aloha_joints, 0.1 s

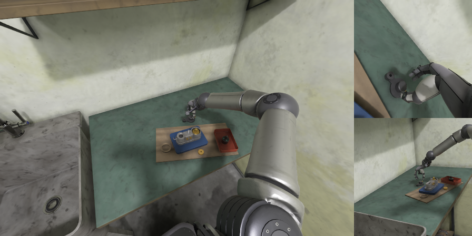R joints 112 61 34 80 -99 -24 41, 568 -395 52, 0 -1 -100, 98 -18 0, 39, tips 13 14 105, 20 65 105, 5 65 106, -8 34 55. Torso joints 775. Base. Head -30 48. Camera 119 -42 646, 58 -33 -74, -50 -87 0
[1.952, 1.059, 0.590, 1.393, -1.730, -0.412, 0.722, 0.49, 0.013, 0.014, 0.105, 0.020, 0.065, 0.105, 0.005, 0.065, 0.106, -0.008, 0.034, 0.055, 0.775, 0.000, 0.000, 0.000, -0.524, 0.839]

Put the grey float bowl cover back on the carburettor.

[1.918, 1.050, 0.582, 1.390, -1.789, -0.380, 0.809, 0.42, 0.013, 0.016, 0.105, 0.020, 0.064, 0.105, 0.005, 0.064, 0.106, -0.008, 0.035, 0.055, 0.775, 0.000, 0.000, 0.000, -0.521, 0.839]
